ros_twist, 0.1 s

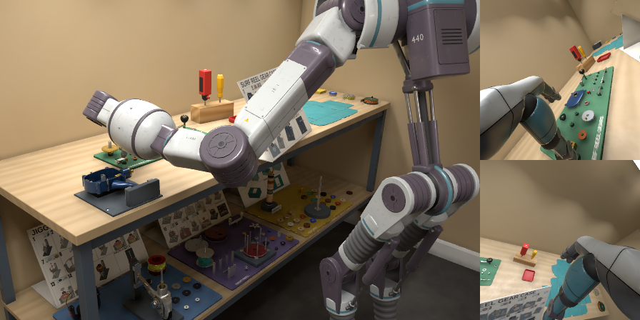R 597 68 567, 0 0 -100, 100 0 0, 119, tips 21 -14 152, 30 130 154, 6 130 155. L 519 689 88, 39 -17 -90, -82 39 -43, 119, tips 21 14 152, 33 -124 155, 9 -130 155. Base. Camera -923 989 584, 83 -42 -37, -44 -90 3

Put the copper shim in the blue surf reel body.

right_twist: {linear: {x: 0.000, y: 0.000, z: 0.000}, angular: {x: 0.00, y: 0.00, z: 0.00}}
right_gripper: {position: 0.119}
right_thumb: {thumb_x: 0.000, thumb_y: 0.000, thumb_z: 0.000}
right_index: {index_x: 0.000, index_y: 0.000, index_z: 0.000}
right_middle: {middle_x: 0.000, middle_y: 0.000, middle_z: 0.000}
left_twist: {linear: {x: 0.002, y: -0.028, z: 0.010}, angular: {x: -0.02, y: 0.12, z: 0.00}}
left_gripper: {position: 0.115}
left_thumb: {thumb_x: -0.002, thumb_y: -0.079, thumb_z: 0.011}
left_index: {index_x: -0.005, index_y: 0.035, index_z: 0.011}
left_middle: {middle_x: -0.001, middle_y: 0.013, middle_z: -0.010}
cmd_vel: {linear: {x: 0.000, y: 0.000}, angular: {z: 0.00}}
